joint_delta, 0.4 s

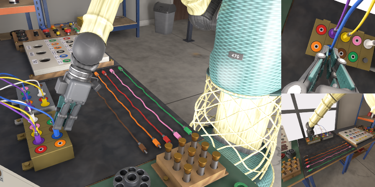R joints 137 7 11 95 -53 -27 67, 890 -221 91, 41 -15 -90, -36 -93 -1, 8. Torso joints 473. Base. Camera 1183 324 531, -66 -56 -51, -65 76 0

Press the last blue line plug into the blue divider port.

R488505504495504496492492 T499 B500500500
